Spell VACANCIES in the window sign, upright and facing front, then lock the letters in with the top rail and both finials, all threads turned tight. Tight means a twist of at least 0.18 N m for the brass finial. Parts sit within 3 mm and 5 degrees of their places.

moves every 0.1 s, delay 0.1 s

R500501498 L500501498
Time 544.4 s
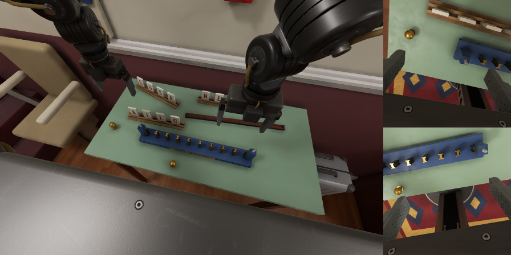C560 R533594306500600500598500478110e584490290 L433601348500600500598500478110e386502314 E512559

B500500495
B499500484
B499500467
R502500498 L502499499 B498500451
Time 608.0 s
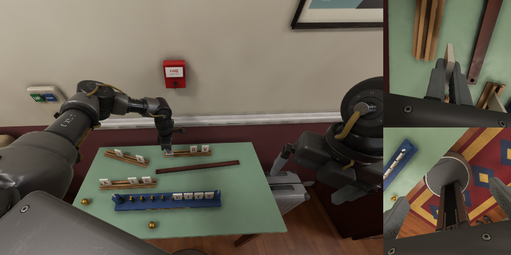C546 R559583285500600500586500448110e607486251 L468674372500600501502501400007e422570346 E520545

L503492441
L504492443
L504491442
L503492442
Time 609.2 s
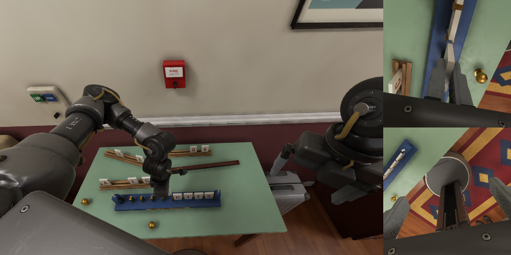C546 R559583285500600500586500448110e607486251 L470667315500600500502500400007e424573346 E520545

L499503499
hold
hold
hold
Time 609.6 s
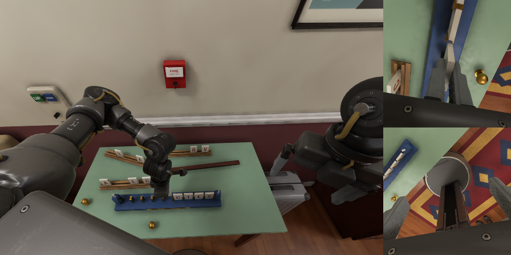C546 R559583285500600500586500448110e607486251 L471668315500600500502500400007e424574345 E520545

L500501498
L500503499
L500505499
L499505498
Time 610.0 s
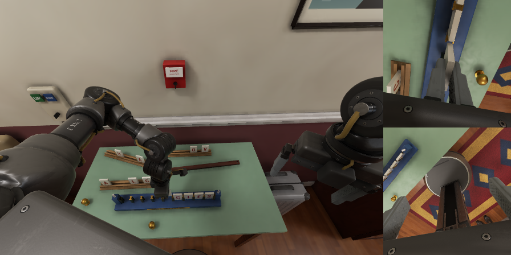C546 R559583285500600500586500448110e607486251 L471669315500600500502500400007e424575345 E520545

L499505498
L500505498
L500504498
hold
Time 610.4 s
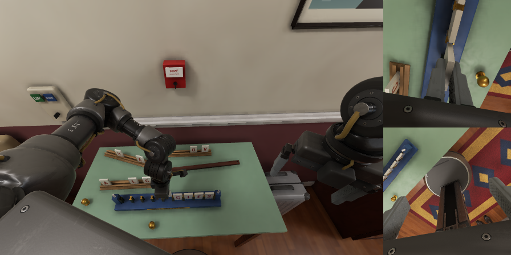C546 R559583285500600500586500448110e607486251 L471671315500600500502500400007e424576345 E520545

hold
hold
L500509498
L500517498
L499522498
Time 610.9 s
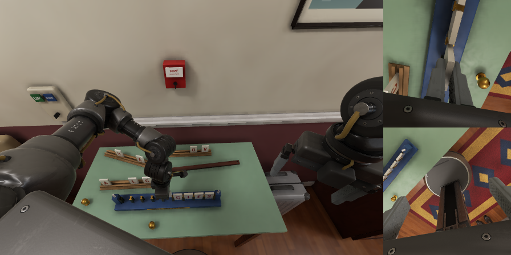C546 R559583285500600500586500448110e607486251 L471673315500600500502500400007e424577345 E520545

L499520498
L499516498
L500511498500500500517
hold
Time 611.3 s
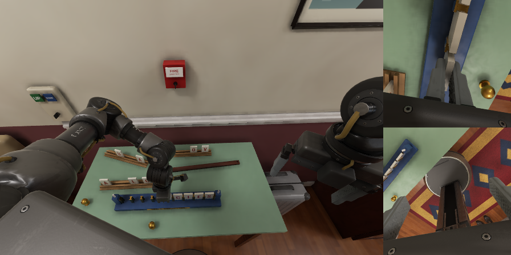C546 R559583285500600500586500448110e607486251 L471680315500600500502500400007e423583343 E520545

L500502498
hold
hold
hold
L499487499
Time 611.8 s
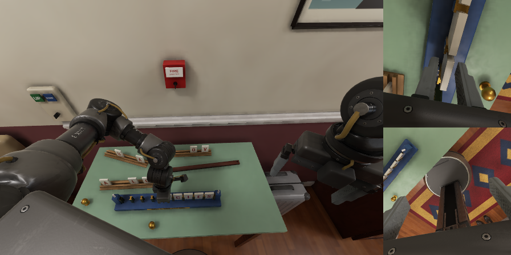C546 R559583285500600500586500448110e607486251 L471681315500600500502500400024e423584342 E520545

L498474501
L494462506500501500500e494466508
L487461513500502500500
L477471525500504500500
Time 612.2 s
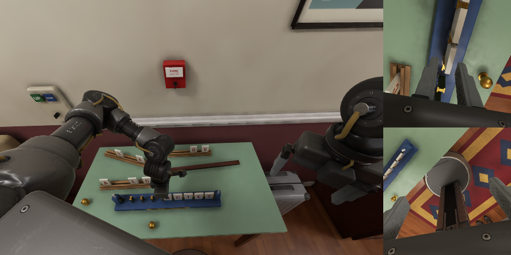C546 R559583285500600500586500448110e607486251 L469670317500600500501500400024e422577344 E520545

L470486534500506500500
L464500539500507501500
L464507540500507500500
L464511540500507500500
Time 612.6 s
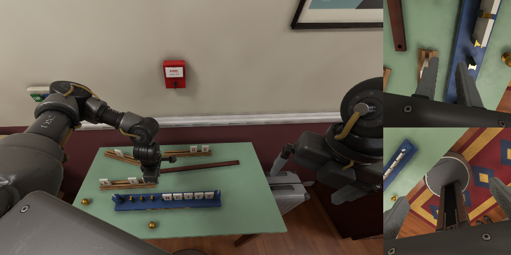C546 R559583285500600500586500448110e607486251 L458665331500600500493500400024e407568342 E520545

L465511540501507500500e476495490
L465511540501507500500
L465510541501508500500
L464510541500508500500
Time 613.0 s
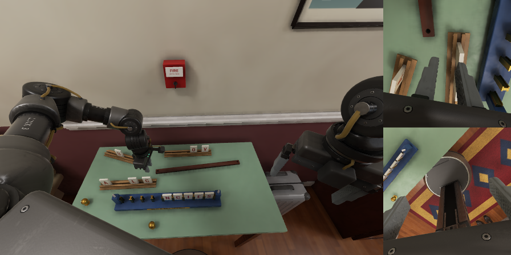C546 R559583285500600500586500448110e607485251 L444669348500600500483500401024e393565337 E520545

L464510540501507500500
L466510538501507500500
L469509535501506500500
L478507526501505500500e514502508
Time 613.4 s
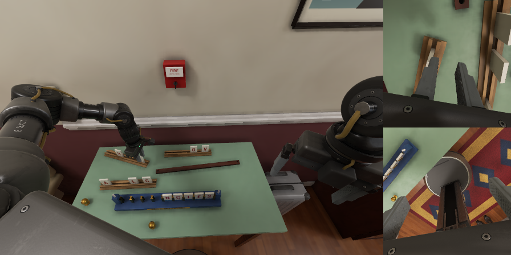C546 R559583285500600500586500448110e607485251 L431673364500600500473500404024e389566334 E520545

L485505517e514502508
L493502508501502501500
L497501501
hold
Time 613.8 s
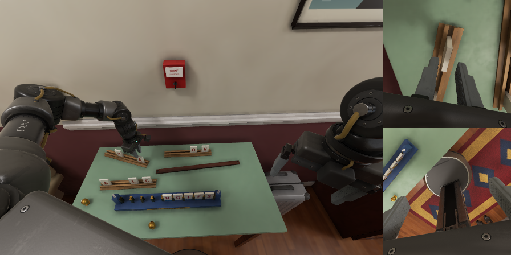C546 R559583285500600500586500448110e607486251 L426675371500600500470500405024e389566334 E520545

L499500498500500500500
hold
hold
L500509498
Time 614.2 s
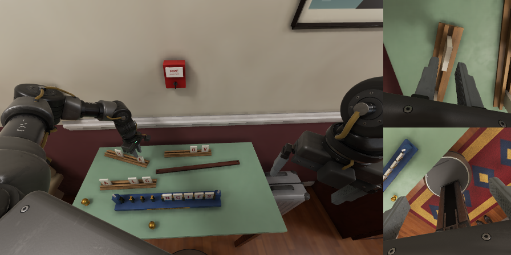C546 R559583285500600500586500448110e607486251 L425675371500600500469500405024e389566335 E520545

L500518498
L500524498
L499523499
L499520498
